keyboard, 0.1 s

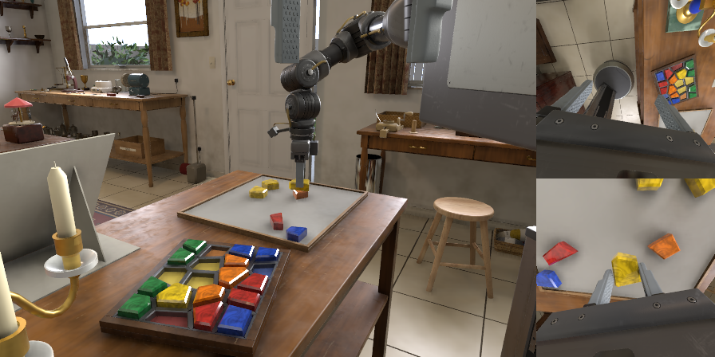R 91 316 1017, 0 100 1, 17 0 99, 44. L 55 -12 285, 0 100 0, -64 0 77, 110. Base. Camera 406, 0 29 96, 100 0 0

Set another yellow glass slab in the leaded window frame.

R> a14 s23 q1 x10
